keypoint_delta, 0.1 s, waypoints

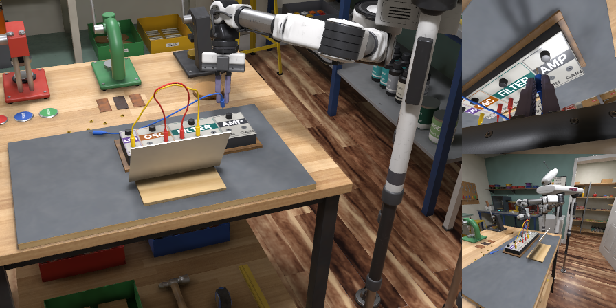R -9 790 1461, -2 93 -36, 100 -1 -7, 10. Base. Camera 909, 1 55 83, 100 -2 0

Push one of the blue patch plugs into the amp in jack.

R494513500532478452513478462 B500500500
